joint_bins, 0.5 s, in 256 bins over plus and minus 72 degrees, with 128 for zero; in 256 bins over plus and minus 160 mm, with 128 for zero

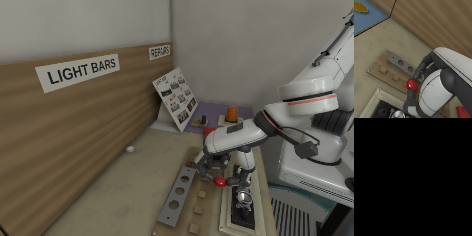R joints -72 8 109 -58 56 68, 330 510 103, 1 2 -100, 96 27 2, 16, tips 24 40 154, 25 91 157, 9 64 91, -15 60 82, -31 59 74. Torso joints 380. Base. Camera 239 851 471, 50 -74 -45, -83 -56 0

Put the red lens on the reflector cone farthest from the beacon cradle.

116 121 145 121 127 148 3 128 128 128 128 128 128 128 128 128 128 128 128 128 128 128 128 128 128 128
